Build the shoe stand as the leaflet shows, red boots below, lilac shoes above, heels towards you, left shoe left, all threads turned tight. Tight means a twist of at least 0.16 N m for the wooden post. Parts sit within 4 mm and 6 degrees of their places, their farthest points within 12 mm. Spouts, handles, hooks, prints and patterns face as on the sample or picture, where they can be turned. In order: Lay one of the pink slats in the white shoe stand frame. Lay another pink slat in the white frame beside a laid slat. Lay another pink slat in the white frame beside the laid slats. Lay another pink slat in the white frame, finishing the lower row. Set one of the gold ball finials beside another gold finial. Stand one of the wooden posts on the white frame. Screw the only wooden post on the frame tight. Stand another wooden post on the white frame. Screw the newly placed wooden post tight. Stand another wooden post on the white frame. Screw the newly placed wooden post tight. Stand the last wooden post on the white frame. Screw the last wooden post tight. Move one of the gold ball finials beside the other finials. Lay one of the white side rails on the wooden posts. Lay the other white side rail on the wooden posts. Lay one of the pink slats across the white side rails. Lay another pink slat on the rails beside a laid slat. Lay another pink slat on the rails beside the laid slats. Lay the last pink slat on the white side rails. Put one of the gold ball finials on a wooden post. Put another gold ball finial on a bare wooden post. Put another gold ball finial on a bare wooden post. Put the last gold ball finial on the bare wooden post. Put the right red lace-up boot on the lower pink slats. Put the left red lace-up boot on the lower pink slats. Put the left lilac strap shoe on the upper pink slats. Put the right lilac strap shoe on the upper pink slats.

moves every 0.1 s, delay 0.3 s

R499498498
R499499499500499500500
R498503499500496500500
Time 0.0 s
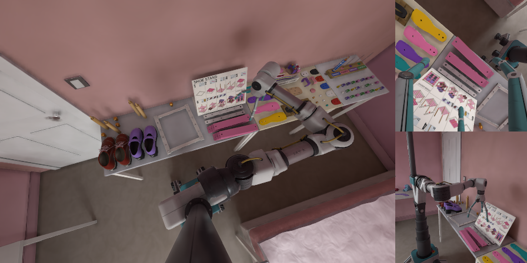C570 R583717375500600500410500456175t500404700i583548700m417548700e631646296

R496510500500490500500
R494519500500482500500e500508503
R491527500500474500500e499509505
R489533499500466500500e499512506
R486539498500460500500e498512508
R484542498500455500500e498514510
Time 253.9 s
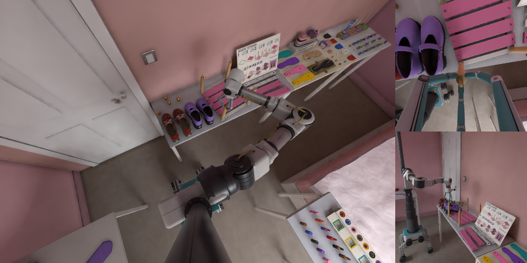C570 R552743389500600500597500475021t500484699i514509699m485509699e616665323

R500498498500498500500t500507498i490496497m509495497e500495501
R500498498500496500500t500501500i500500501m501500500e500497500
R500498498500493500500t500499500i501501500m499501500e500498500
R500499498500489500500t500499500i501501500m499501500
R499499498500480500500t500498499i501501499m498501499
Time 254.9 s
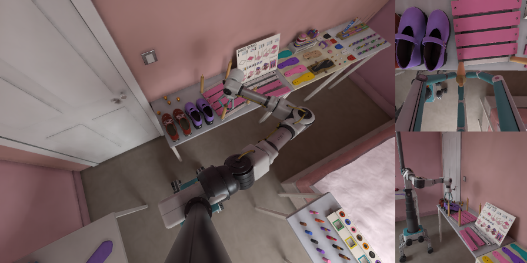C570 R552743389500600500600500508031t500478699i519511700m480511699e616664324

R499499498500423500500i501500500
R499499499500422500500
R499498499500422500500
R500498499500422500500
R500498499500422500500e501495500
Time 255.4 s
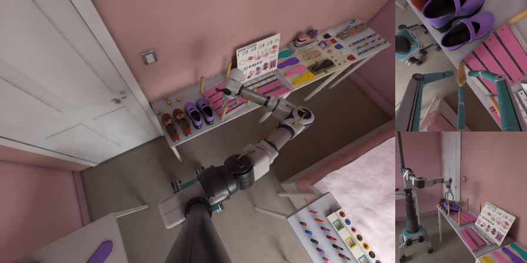C570 R552743389500600500543500590042t500472699i523514700m476514699e616665324

R500499498500422500500
R499498499500422500500
R499499498500422500500
R499499498500422500500
R499499498500422500500
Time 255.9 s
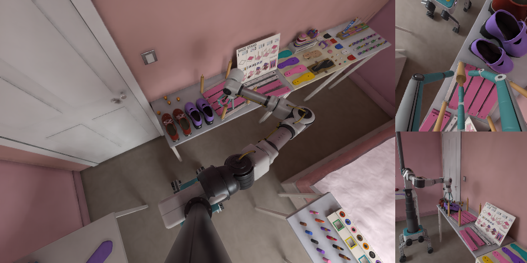C570 R552743389500600500439500579042t500472699i524514700m476514699e616663324

R500498499500422500500
R500498499500422500500
R500498499500422500500
R499499498500423500500
R499499498500423500500
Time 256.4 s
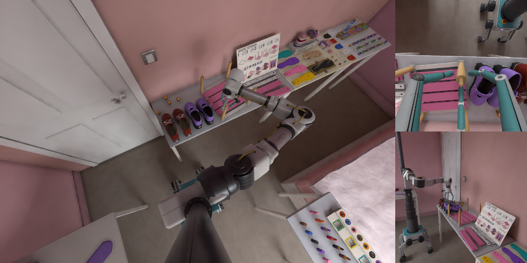C570 R552743389500600500400500493042t500472699i524514700m476514699e616663324

R499499499500422500500
R499498499500422500500
R499498499500426500500
R499498498500446500500
R500499498
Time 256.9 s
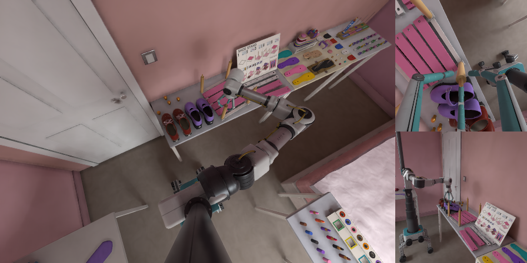C570 R552743389500600500471500404042t500472699i524514700m476514699e616664324

hold
hold
hold
hold
R499498499501501500500t500505500i495497500m504498501
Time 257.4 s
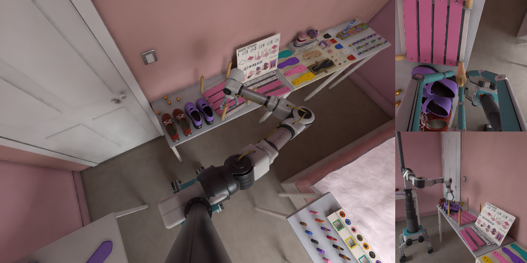C570 R552743389500600500518500402042t500472699i524514700m476514699e616664324

R499498499501502500500t500511500i490494500m509495501
R499498498500505500500t500512500i490494500m510494500
R499498498500508500500t500503499i495497498m505497498
R499499499500517500500t500507497i490494496m509494496
R499499499500528500500t500511496i485492494m514492495e500496501
R499498499500544500500t500512497
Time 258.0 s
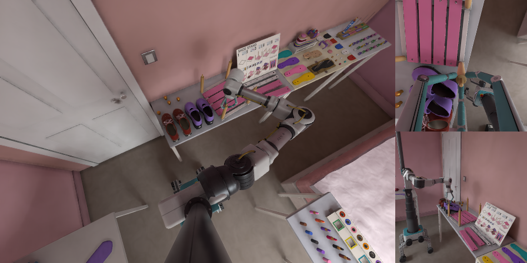C570 R552743389500600500514500401024t500482700i516509700m484509700e616664324

R499498499500557500500i485493495m513491496
R500498498500566500500i484492495m513490495
R500498498500570500500i483492494
R499498498500572500500
R499498499500572500500t500512496m514490494
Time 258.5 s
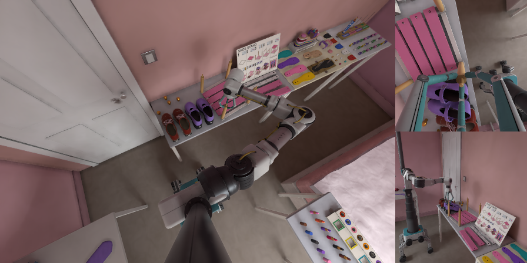C570 R551743389500600500463500407021t500483699i515508699m486510699e616663324

R499498499500572500500i483492494
R499498499500572500500
R499498498500572500500i482492493
R499498498500572499500
R499498499500572500500
